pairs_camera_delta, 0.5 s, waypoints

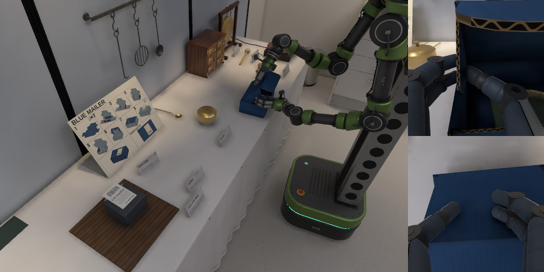R 293 -303 1576, -32 60 73, 40 -61 68, 39, tips 0 -29 146, 12 28 146, -12 28 147. L 300 -208 1570, -89 -32 33, 46 -51 73, 2, tips 0 -8 139, 12 -27 146, -12 -26 146. Base. Camera 1006, 1 -74 -67

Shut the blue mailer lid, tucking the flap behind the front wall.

R: position x=+0 y=+0 z=+0 rotation rx=-0.1 ry=+0.0 rz=+0.1 grip=+1 thumb thumb_x=+0 thumb_y=+0 thumb_z=+0 index index_x=+0 index_y=+1 index_z=+0 middle middle_x=+0 middle_y=+0 middle_z=+0 | L: position x=+0 y=+0 z=+0 rotation rx=-0.2 ry=+0.2 rz=+0.1 grip=+36 thumb thumb_x=+0 thumb_y=+32 thumb_z=+5 index index_x=+0 index_y=-5 index_z=+0 middle middle_x=+0 middle_y=-5 middle_z=+0 | base forward=+0 left=+0 turn_left=+0.0
